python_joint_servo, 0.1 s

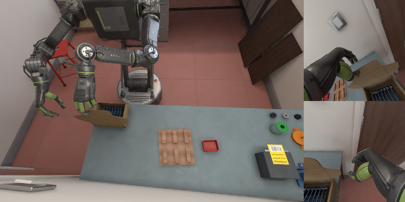R joints 61 41 -44 95 46 -70 69, 632 -198 210, 24 47 -85, 93 -36 7, 30, tips 15 24 124, 21 69 125, 4 70 126, -12 70 121, -28 72 109. L joints 76 4 -49 78 21 -91 48, 640 -6 281, 26 -3 -97, -97 0 -26, 30, tips 15 -24 124, 24 -69 125, 7 -70 125, -10 -40 66, -21 -39 60. Torso joints 372. Base. Camera 872 327 813, -45 -11 -88, -8 99 -8
right.servo_j([1.059, 0.720, -0.763, 1.656, 0.797, -1.228, 1.209])
right.gripper.move(0.030)
right.move_thumb(0.015, 0.024, 0.124)
right.move_index(0.021, 0.069, 0.125)
right.move_middle(0.004, 0.070, 0.126)
right.move_ring(-0.012, 0.070, 0.121)
right.move_little(-0.028, 0.072, 0.109)
left.servo_j([1.327, 0.063, -0.857, 1.368, 0.364, -1.588, 0.834])
left.gripper.move(0.030)
left.move_thumb(0.015, -0.024, 0.124)
left.move_index(0.024, -0.069, 0.125)
left.move_middle(0.007, -0.070, 0.125)
left.move_ring(-0.010, -0.040, 0.066)
left.move_little(-0.021, -0.039, 0.060)
torso.move(0.372)
base.move(0.000, 0.000, 0.000)

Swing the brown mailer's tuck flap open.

right.move_thumb(0.015, 0.025, 0.125)
right.move_index(0.021, 0.070, 0.125)
left.servo_j([1.287, 0.078, -0.869, 1.388, 0.342, -1.571, 0.849])
left.move_ring(-0.010, -0.040, 0.065)
